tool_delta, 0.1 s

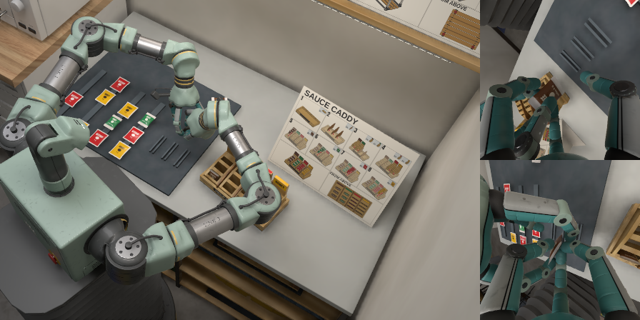R -37 1396 1009, -35 85 39, 42 51 -75, 8, tips 0 -19 146, 8 5 145, -6 6 146. L -58 1409 1032, 2 93 -37, -62 30 72, 65, tips 0 43 147, 28 -26 144, -26 -29 144. Base. Camera 1575, 7 84 54, 100 -9 0

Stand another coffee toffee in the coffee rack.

R500500500500500500492t500506498i497497499m503494497 L500503500500500500506t500500500i509504502m491504502 B500500500
